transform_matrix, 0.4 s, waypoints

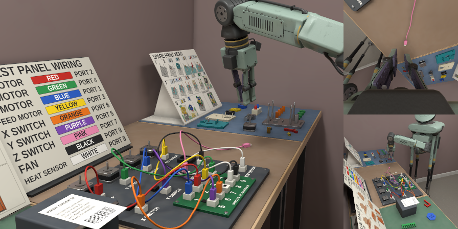R 616 -185 1017, -26 -15 -96, 42 -91 3, 18. Base. Camera 1065 800 1199, -23 -95 -22, -97 23 0
matrix: 0.872 0.417 -0.256 0.616 0.390 -0.909 -0.148 -0.185 -0.294 0.030 -0.955 1.017; gripper: 0.018
base: 0.000 0.000 0.000

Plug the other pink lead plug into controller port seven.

matrix: 0.541 0.706 -0.457 0.567 0.693 -0.683 -0.233 -0.244 -0.477 -0.190 -0.858 1.001
